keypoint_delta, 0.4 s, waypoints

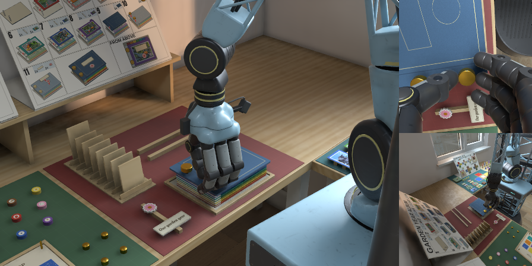R 19 676 984, 0 100 0, 55 0 -84, 23, tips 0 -22 176, 30 19 178, 0 24 178, -30 20 178. Camera 747, 0 50 86, 100 0 0

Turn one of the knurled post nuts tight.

R502499501526501489474501510t500508497i500497498m500493498r500497499
